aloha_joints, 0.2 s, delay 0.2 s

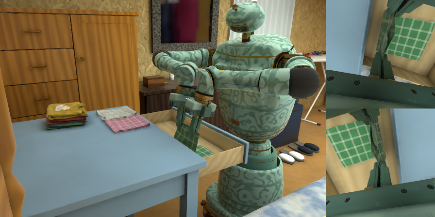R joints 108 11 -96 98 107 -93 26, 519 34 850, 23 10 -97, 97 0 23, 3. L joints 107 40 -95 115 105 -93 14, 523 130 848, 23 -9 -97, -97 0 -23, 3. Torso joints 191. Base. Camera 1046 801 1204, -48 -82 -30, -86 51 -1
[1.861, 0.695, -1.651, 2.007, 1.838, -1.620, 0.239, 0.02, 1.893, 0.187, -1.679, 1.712, 1.861, -1.620, 0.462, 0.02, 0.191, 0.000, 0.000, 0.000]

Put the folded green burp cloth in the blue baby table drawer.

[1.820, 0.716, -1.682, 2.107, 1.757, -1.602, 0.321, 0.00, 1.866, 0.193, -1.719, 1.810, 1.797, -1.598, 0.556, 0.00, 0.191, 0.000, 0.000, 0.000]
